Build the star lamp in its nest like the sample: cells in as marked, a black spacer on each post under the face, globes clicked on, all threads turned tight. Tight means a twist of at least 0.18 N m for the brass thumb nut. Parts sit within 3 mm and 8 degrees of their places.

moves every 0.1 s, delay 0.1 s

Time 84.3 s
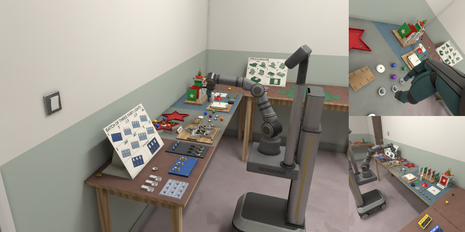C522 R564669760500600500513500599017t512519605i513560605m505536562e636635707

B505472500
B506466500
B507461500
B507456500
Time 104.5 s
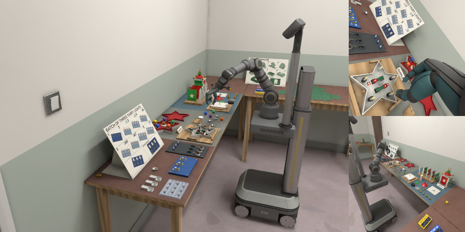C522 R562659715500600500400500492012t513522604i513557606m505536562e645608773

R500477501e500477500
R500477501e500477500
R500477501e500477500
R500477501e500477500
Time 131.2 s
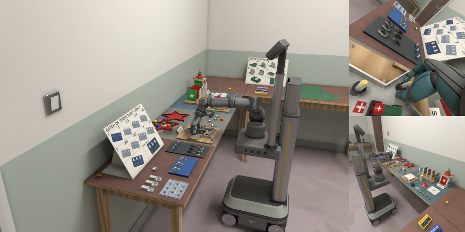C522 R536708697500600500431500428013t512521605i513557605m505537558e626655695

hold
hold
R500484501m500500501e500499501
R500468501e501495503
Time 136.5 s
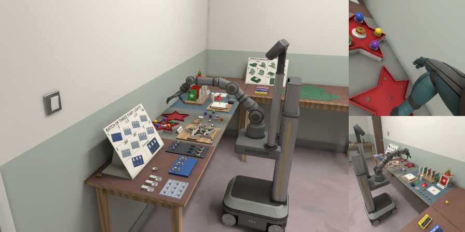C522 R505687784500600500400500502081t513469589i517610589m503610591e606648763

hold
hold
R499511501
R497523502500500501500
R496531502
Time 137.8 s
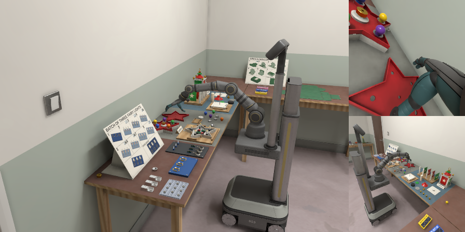C522 R503703785498600500400498502081t513469589i517610589m503610591e605650764

R501522501501499501500
R500529501
R500526501
R500517500
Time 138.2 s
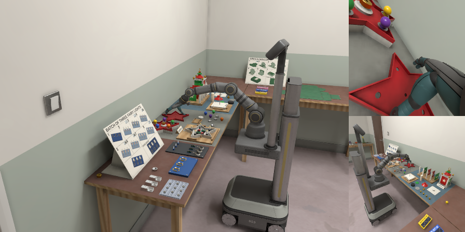C522 R503711785497600501400497501081t513469589i517610589m503610591e604650765

hold
R500501500
Rt500503503i500497503m500497503
Rt500505505i500495505m500495504
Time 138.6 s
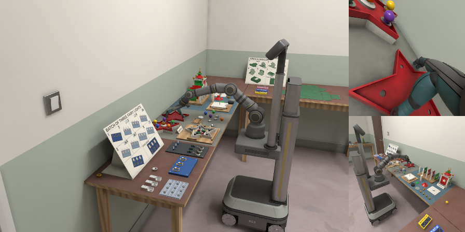C522 R503714785497600501400497501081t513469589i517610589m503610591e604651765

Rm500495504
Ri500494504m500495504
Rt500502502i500493505m500495504
Rt500502501i500494504m500495503
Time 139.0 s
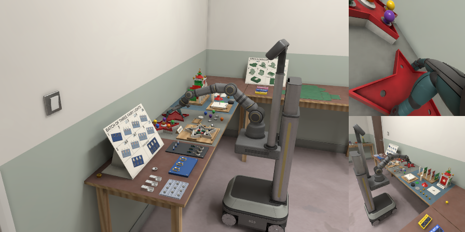C522 R503714785497600501400497501081t513473594i517604595m503604596e604651765

Rt500502501i501500500m500495503
Rt500498498m500495504
Rt500500499i500498501m500501500
Rt500505503i500493503m500499499
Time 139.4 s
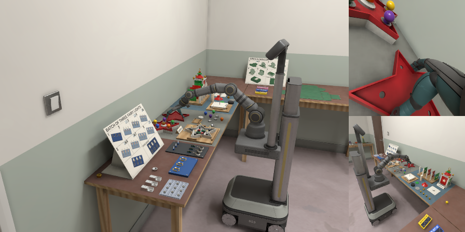C522 R503714785497600501400497501081t513473593i518603596m503600600e604651765

Rt500512506i500489505m500497499
Rt500515508i500488505m500494501
hold
hold
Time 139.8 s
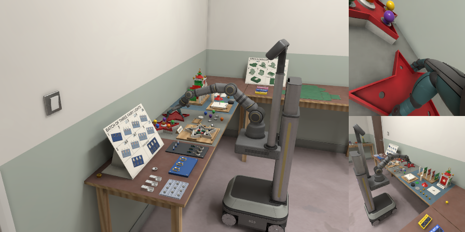C522 R503714785497600501400497501081t513476595i518600597m504599599e604651765

Rt500511506i500488505
hold
hold
hold
R500486500
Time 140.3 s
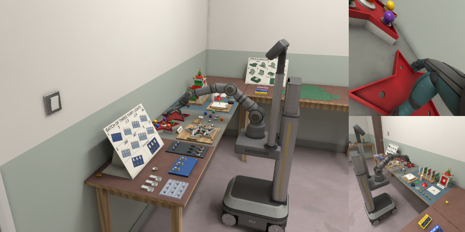C522 R503714785497600501400497501081t513477596i518600597m504599599e604651765

R501470499
R505452491
R511445481
R519448465t500509504m500495502
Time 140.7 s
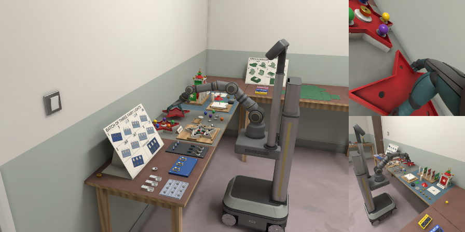C522 R504702783497600501400497501081t513477597i518600597m504599599e606648764

R526456453500501499500
R530462446
R531465444
R531466443
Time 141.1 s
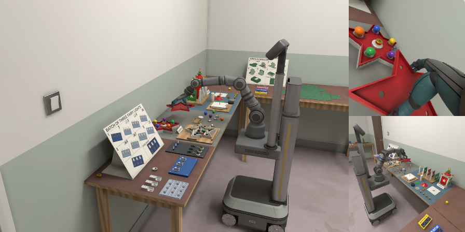C522 R514685765498600501400498503081t513477597i518600597m504598600e616637755

R531466442499501500500
R530466442t499508503i500487505
R530466443
R530466443
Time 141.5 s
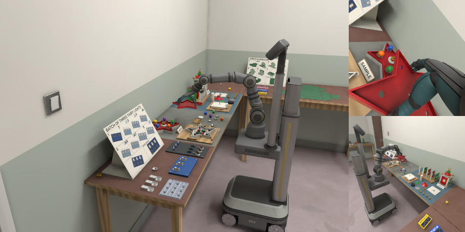C522 R525672743497600500400497504081t513477597i518600597m504599600e630630746

R531467444
R531466443
R530468444500501500500t499506502i500486505m499494501
R530478444
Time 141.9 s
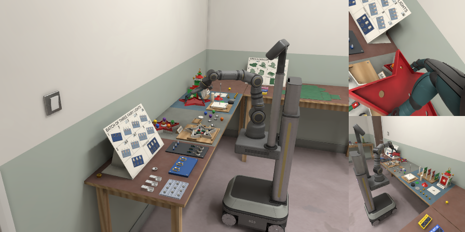C522 R537660721497600500400497504081t513478596i518600597m504599600e639628742

R528495448
R519525465500500499500
R509551483
R502566496
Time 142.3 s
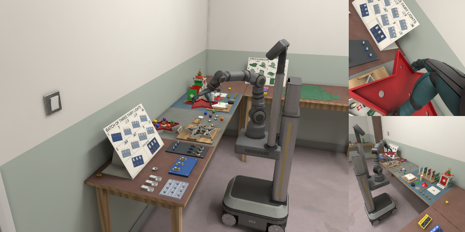C522 R547662704497600501400497505081t514478596i518600597m504599599e643628740

R500567500
R500560502t498505503i500485506
R500551502
R500539501
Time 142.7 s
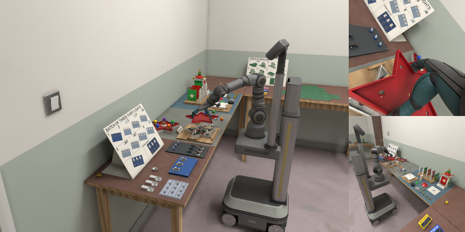C522 R547686704498600501400498505081t513478596i518600597m504599599e644628740

R500529501
R500516501
R500506501
hold
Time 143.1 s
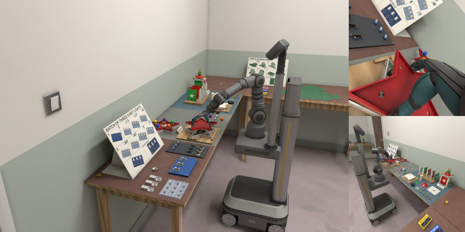C522 R547696704498600501400498505081t513477597i518600598m504598599e641628740

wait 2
R498501501m500493502
R497503500501499501500
R496505500501498501500
R498505500
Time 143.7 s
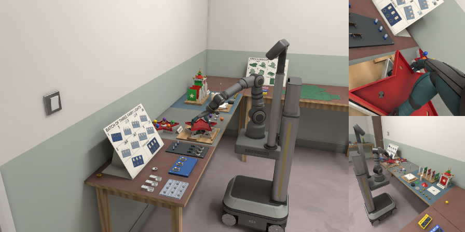C522 R546697704497600501400497504081t513477597i518600598m504598600e641628740

R499505501
R500505501
R500505501
R500505501
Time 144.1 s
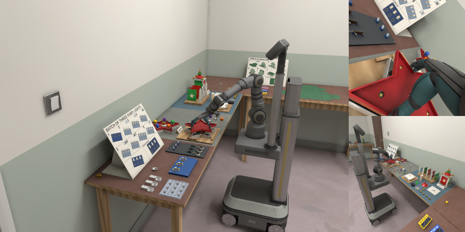C522 R546699704497600502400497503081t513477597i518600598m504598600e640628740

R500505501
R500505501
R500505501
R500505501
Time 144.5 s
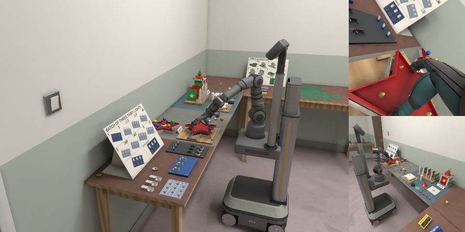C522 R546702704497600502400497503081t513477597i518600598m504598600e639628740

R500505501
R500505501
R499505501
R499505501
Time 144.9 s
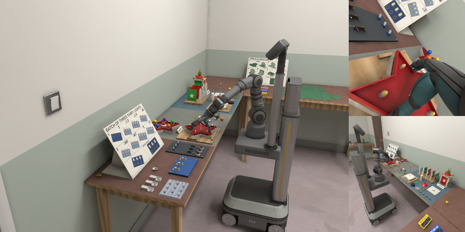C522 R546704704497600501400497503081t513477597i518600598m504598600e638628740

R500504501i501485505m499493502
hold
hold
R500500501
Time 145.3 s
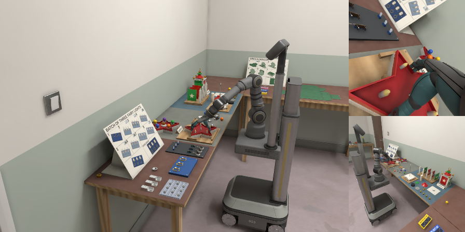C522 R546705704497600502400497503081t513477597i518599598m504598600e637628740

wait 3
Rt499503501i500492503m499496501
Rt500501500i500499500m500499500
Rt500499499i500501499m500501499
Rt499498498i500501499m500501499
Rt499497498i500501499m500501499
Rt500497498i500502499m500502498
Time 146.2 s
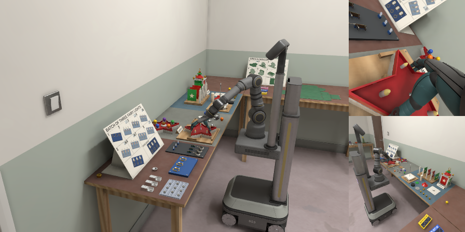C522 R546705704497600502400497503081t513475595i518602596m504600599e637628740

Rt500496497i500504497m500506495
Rt500498498
hold
hold
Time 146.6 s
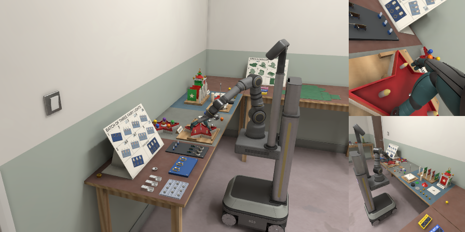C522 R546705704497600502400497503081t513472592i518605593m504605594e637628740

R500494501
R500481501
R500469501
R500461500
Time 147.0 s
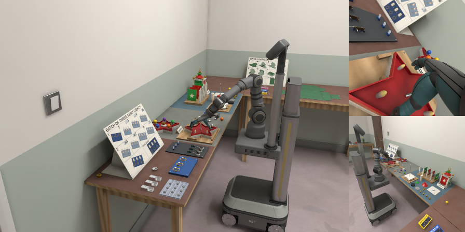C522 R546701704497600502400497503081t513472592i518606593m504606594e638628740

R500463500
R500469500
R500478501
hold
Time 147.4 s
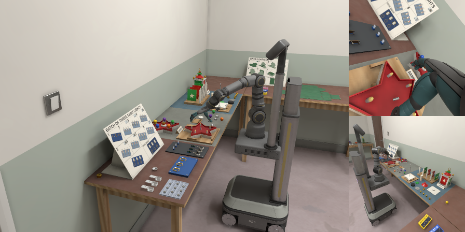C522 R546688703497600501400497503081t513472592i518606593m504606594e642628740

hold
hold
R499500501
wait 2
Rt500503503i498496503m499488504
Rt500509507i496490508m499456501
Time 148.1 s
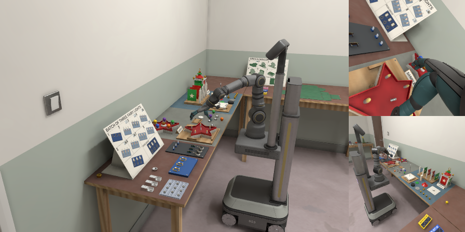C522 R546687704497600502400497503081t513472592i518606593m504606594e643628740

Rt500514509i495485509m501437481
Rt500514508i496486508m502446467
Ri498491504m502472471
Rm501492485
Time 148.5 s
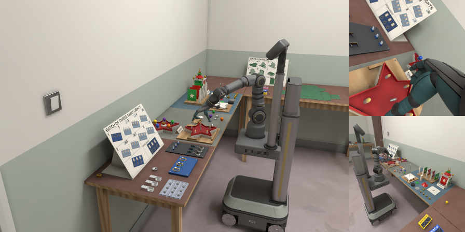C522 R546687704497600502400497503072t513484601i513593602m504545580e643628740

Rt500502501m500498494
Rm500499496
Rt500505501i500496501
R490497503t500512502i500488502
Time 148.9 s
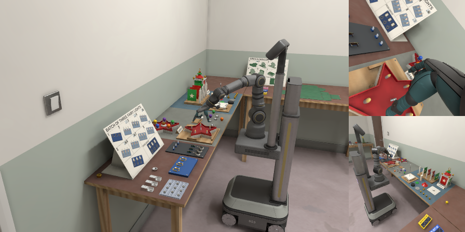C522 R546687704497600502400497503062t513489603i513589604m505537564e643628740

R475493505500498499500t500512501i500483501
R458488507500494499500t500513500i500486500
R446485508499489498500t500510500i500488500
R443485509499487499500t500511500i500494500
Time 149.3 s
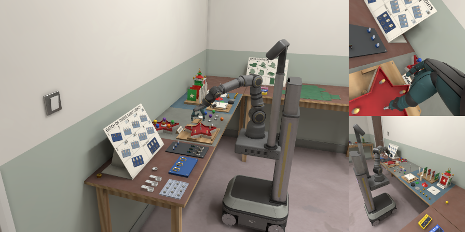C522 R538684705498600502400498500040t513502605i513573605m505537563e636629740

R447486509499487499500t500506500i500494500
R458489507499491499500t500504500i500497500
R468491506499495500500t500503500
R480494503t500503500i500496500m500500499
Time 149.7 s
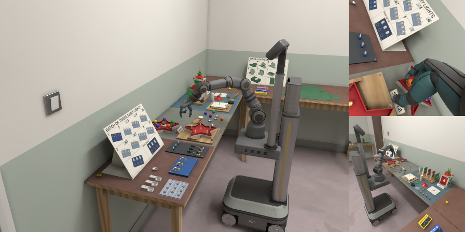C522 R518679707500600501401501484027t513511605i513566605m505537563e617636741

R491497502500499501500t500499500i500499500m501500500
Rt500501500i500501500
R500499501i500501500
Ri500501500
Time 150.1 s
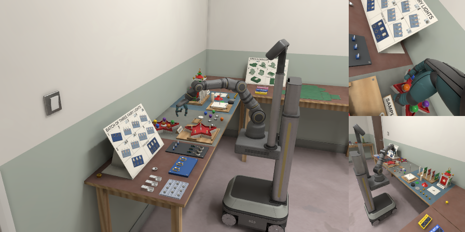C522 R513678708500600500402500482025t513513605i513565605m506537562e612639741

Rm499500500
B500501500
B499506500
B498514500
B498524500
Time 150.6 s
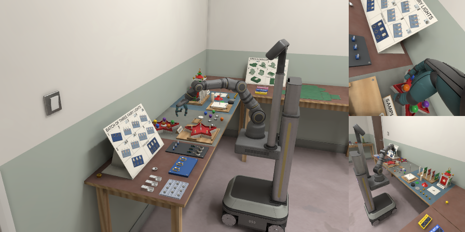C522 R513678707500600500402500482025t513513605i513565605m505536562e612639740

B497533500
B496540500
B495547501
B494554501
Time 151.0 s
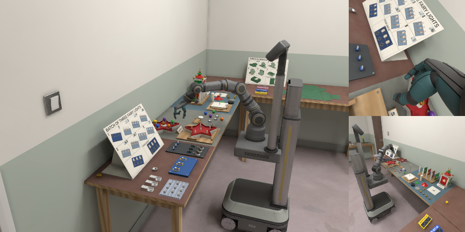C522 R510678694500600500402500482025t513513605i513565605m505536562e609639727

B494560500
B493564500
B493567501
B493569501
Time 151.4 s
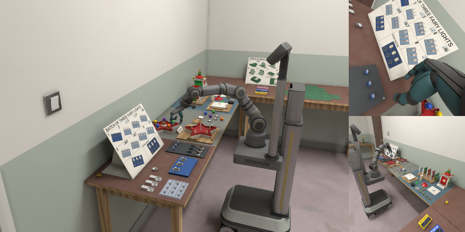C522 R504678670500600500402500482025t513513605i513565605m505536562e603639703

B493570500
B493570500
B493569500
B493566501
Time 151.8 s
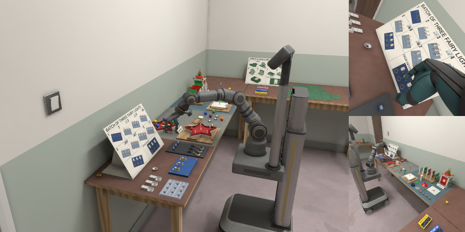C522 R496678640500600500402500482025t513513605i513565605m505536562e595639673

B493561501
B494556500
B495550500
B496544500
